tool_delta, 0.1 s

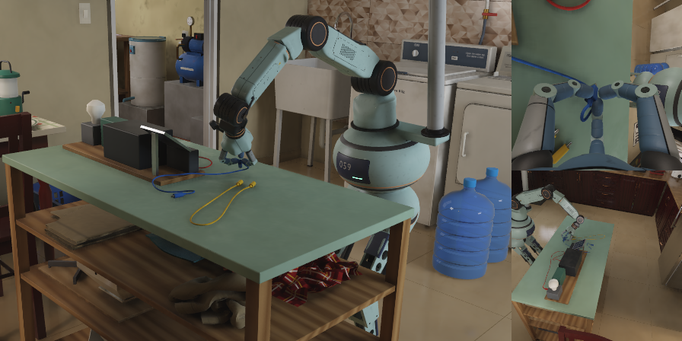R -32 518 1858, 10 76 65, 92 -32 23, 11, tips 0 -14 132, 10 6 131, -12 8 132. Base. Camera 565, 1 28 96, 100 -3 0

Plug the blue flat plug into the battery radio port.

R503500500501501498496t500502499i499499500m501499499 B500500500
